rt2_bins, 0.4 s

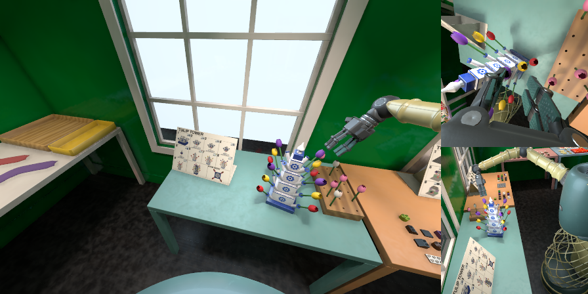R 825 -338 345, -15 47 -87, -6 -88 -47, 44. Base. Camera 134 22 792, 76 21 -61, 27 -96 0

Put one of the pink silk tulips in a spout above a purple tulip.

0 111 82 91 72 97 135 155 128 128 128
